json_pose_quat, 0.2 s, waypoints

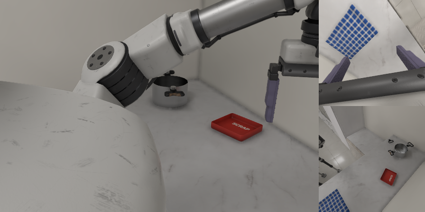R 533 -398 299, 0 0 -100, 0 100 0, 110. Base. Camera 33 -238 518, 90 16 -40, 17 -98 0
{"arm": {"position": [0.533, -0.398, 0.299], "rotation": [0.001, 0.000, 1.000, 0.000], "gripper": 0.110}, "base": [0.000, 0.000, 0.000]}

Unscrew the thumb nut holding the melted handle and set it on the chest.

{"arm": {"position": [0.535, -0.397, 0.298], "rotation": [0.000, 0.000, 1.000, 0.000]}, "base": [0.030, 0.017, -0.017]}
